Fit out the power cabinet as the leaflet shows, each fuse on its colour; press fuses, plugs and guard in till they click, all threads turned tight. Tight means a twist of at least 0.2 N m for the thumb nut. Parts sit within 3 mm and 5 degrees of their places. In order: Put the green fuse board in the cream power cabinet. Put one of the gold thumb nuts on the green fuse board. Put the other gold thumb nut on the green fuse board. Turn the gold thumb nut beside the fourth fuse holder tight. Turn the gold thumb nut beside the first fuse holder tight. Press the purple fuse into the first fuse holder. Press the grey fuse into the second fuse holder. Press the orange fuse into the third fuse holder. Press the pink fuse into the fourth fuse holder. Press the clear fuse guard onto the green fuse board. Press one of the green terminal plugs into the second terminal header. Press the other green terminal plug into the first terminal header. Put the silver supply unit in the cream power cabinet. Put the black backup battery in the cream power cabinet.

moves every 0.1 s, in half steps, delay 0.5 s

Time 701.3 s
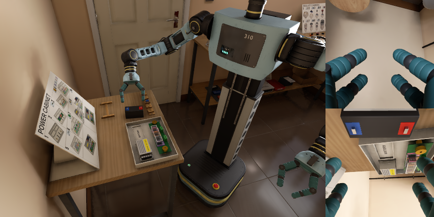C539 R464655455510573433599500515105t519439631i519560631m481559631r481441631e513619546 L601645332438564456558500418030t519523631i519477631m481476631r481523631e695583398

hold
R502500501500502500500
R502504501
R502512501
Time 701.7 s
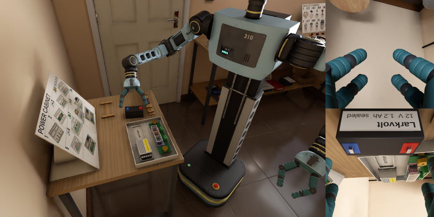C539 R464661455510573433599500515112t519435631i519565631m481564631r481436631e514621545 L601645332438564456558500418030t519523631i519477631m481476631r481523631e695583398

R502518501498502501500
R502522499
R502522499
R502522501500500500500
R501522502
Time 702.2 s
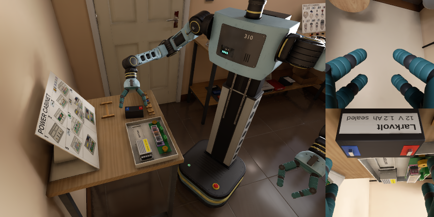C539 R465661455510573433599500514112t519435631i519565631m481564631r481435631e514621545 L601645332438564456558500418030t519523631i519477631m481476631r481523631e695583398

hold
hold
hold
hold
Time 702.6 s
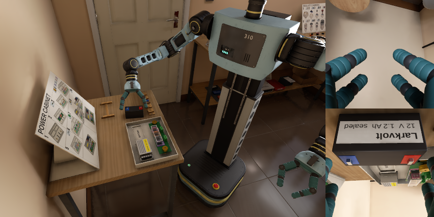C539 R465665454509573432599500514112t519435631i519565631m481564631r481436631e515622544 L601645332438564456558500418030t519523631i519477631m481476631r481523631e695583398

Rt500511500i500488500m500487500r500512500
Rt500512500
Rt500511500i500489500m500488500r500511500
Rt500504500i500498500m500489500r500511500
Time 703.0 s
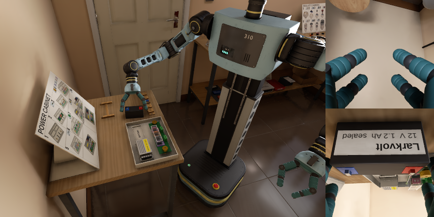C539 R465668454509573432599500514112t519435631i519565631m481564631r481436631e516623544 L601645332438564456558500418030t519523631i519477631m481476631r481523631e695583398

Rt500497500i500503500m500489500r500511500
Rt500507501i500488502m500491501r500508501
Rt500522501i500466500m500474498r500526499
Rt500536497i500447492m500457490r500543491
R502490501500502500500t500539496i500443489m500458487r500543487
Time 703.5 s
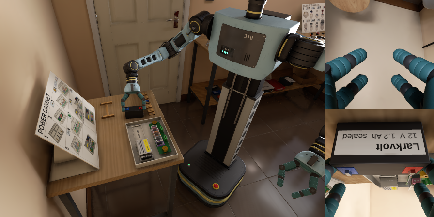C539 R465668454509573432599500514094t519445631i519556631m481551631r481448631e516623544 L601645332438564456558500418030t519523631i519477631m481476631r481523631e695583398

R502472499500508500500m500474490r500527490
R505458494500520500500t500532498i500450493m500499501r500502501
R506450486500538500500t499525499i500461497m500512505r500488505
R511450474500554500500t499517501i500472500m500521507r500479506
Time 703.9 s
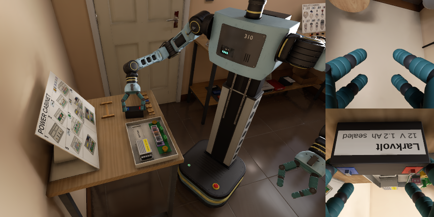C539 R465668454509573432599500514091t519447631i519554632m481531631r481467632e516623544 L601645332438564456558500418030t519523631i519477631m481476631r481523631e695583398

R515456460500564500500t499512501i500481501m500525506r500475505e530524495
R517464447500568500500t500509501i500485501m500522503r500478503e531540472
R518474434498568501500t500510501i500483501m500511501r500488501e533556442
R517480426498570501500t500518501i500470500m500493498r500507499e533562417
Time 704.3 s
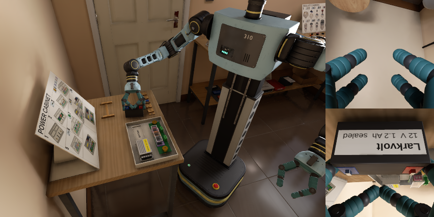C539 R465664454505573432600500507090t519448631i519554632m481507625r481492626e517622546 L601645332438564456558500418030t519523631i519477631m481476631r481523631e695583398

R518486423498570501500t500530499i500453495m500473493r500528493e537564395
R518490423500570500500t500537497i500444490m500465488r500536488e541560379
R519494425500570500500m500475491r500525491
R518500430500570500500t499530499i500453495m500498500r500502500
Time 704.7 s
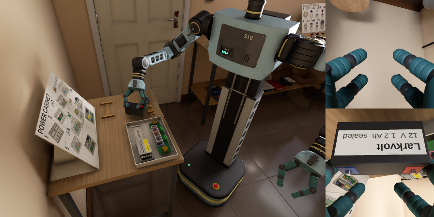C539 R466657445476574437594500465092t519447631i519555631m481533632r481466632e522628543 L601645332438564456558500418030t519523631i519477631m481476631r481523631e695584398

R517506438500570500500t499522501i500464499m500514506r500485506
R515514452500564500500t499514501i500475501m500523506r500476506
R512518465500554500500t500510501i500482502m500525505r500475505
R510522478500540500500t500508501i500486501m500521502r500479502
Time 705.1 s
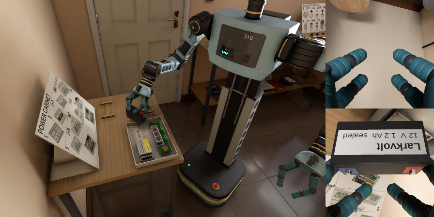C539 R468656434455573449575500434090t519448631i519554631m481507625r481493625e529638524 L601645332438564456558500418030t519523631i519477631m481476631r481523631e695584398

R507528489t500510501i500483502m500509501r500491501
R506526498t500519501i500469500m500490498r500510498
Rt500532499i500451495m500470492r500531492
R501504504t500537497i500444490m500465488r500536488
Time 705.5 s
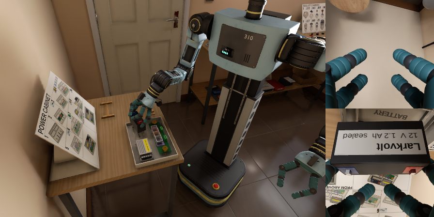C539 R470658424438573471543500409091t519447631i519555631m481521630r481477631e535641504 L601645332438564456558500418030t519523631i519477631m481476631r481523631e695584398

Ri500445490m500477491r500524491
Rt499530499i500453495m500499501r500501501
Rt499522500i500464499m500514506r500485506
R499498504498500494500t499514501i500475501m500523507r500476507
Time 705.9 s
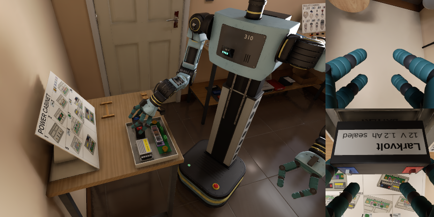C539 R471662421435573479530500405091t519447631i519555631m481528631r481471632e537641501 L601645332438564456558500418030t519523631i519477631m481476631r481523631e695584399

R495498506496500487500t500509501i500484501m500527505r500472504
R492500507495500483500t500507501i500488501m500522502r500477502
R493504504495500485500t500509501i500485501m500511500r500489500
R495506506t500518501i500472501m500491499r500509499
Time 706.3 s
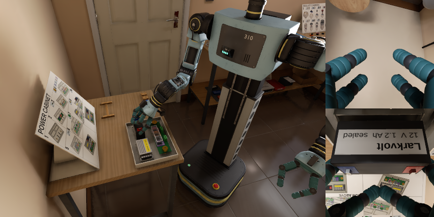C539 R471663421435573479530500405090t519448631i519555631m481507626r481492626e537641501 L601645332438564456558500418030t519523631i519477631m481476631r481523631e695584398

R500504506t500530499i500454496m500470493r500530493
R500500506502500501500t500537497i500443490m500462488r500538488
R502500501509500501500m500473490r500528490
R501500498511500503500t499539494i500445488m500489494r500512494
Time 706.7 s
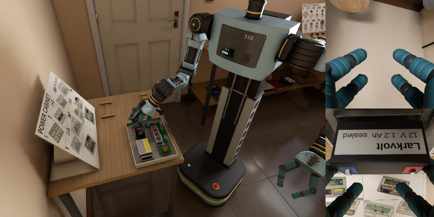C539 R470663422440577478530496405092t519447631i519555631m481535632r481464632e536641500 L601645332438564456558500418030t519523631i519477631m481476631r481523631e695584398

R499500496t499532497i500455494m500505502r500495502
R501500498504500505500t500524499i500465497m500514504r500486504
R505500503497500511500t500518500i500471499m500519505r500481505
R510502505494500514500t500515500i500476500m500519504r500481504
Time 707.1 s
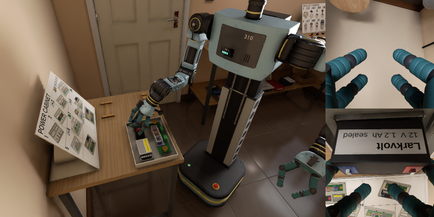C539 R469665422442578478530495405090t519448631i519554631m481506625r481492625e536641500 L601645332438564456558500418030t519523631i519477631m481476631r481523631e695584398

R512504507495500516500t500513501i500479501m500515503r500484503
R512504505495498512500t500512500i500481501m500511501r500488501
R507504504t500515500i500477501m500503500r500497500
R505502503t500521500i500467499m500491498r500509498
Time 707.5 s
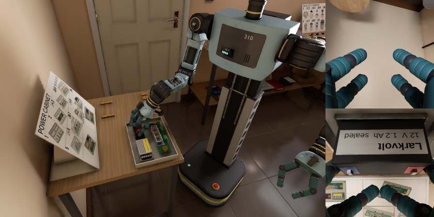C539 R469665421440578482530501405091t519449631i519556630m481513627r481486628e536641499 L601645332438564456558500418030t519523631i519477631m481476631r481523631e695584398

Rt500529498i500455495m500478494r500523494
R503500503500500500500t500533497i500449493m500475492r500526492
Rt500530499i500456496m500488497r500512497
Rt500523500i500465499m500506503r500494503
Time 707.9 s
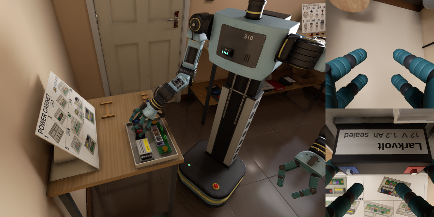C539 R471666422433572479530501405092t519448630i519556630m481531630r481468631e538641503 L602645332438564456558500418030t519523631i519477631m481476631r481523631e695584398

Rt500519500i500471500m500516505r500483505
R501502502t500510501i500485502m500506502r500494502
R501500502t500501500i500499500m500492496r500508496
Rt500498500i500502500m500491496r500509496
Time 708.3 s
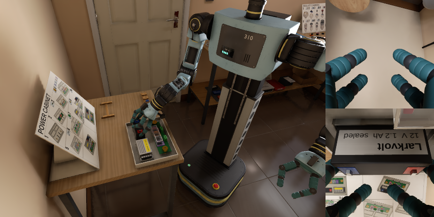C539 R471666422433571479530500405090t519449630i519555630m481510625r481489625e538641503 L601645332438564456558500418030t519523631i519477631m481476631r481523631e695584398

R503496503t500497500i500504500m500496498r500504498
Rt500492500i500508500m500515502r500485502
R501494504t500485500i500510501m500543507r500458506
R499494502t500489501i500506501m500540506r500460505
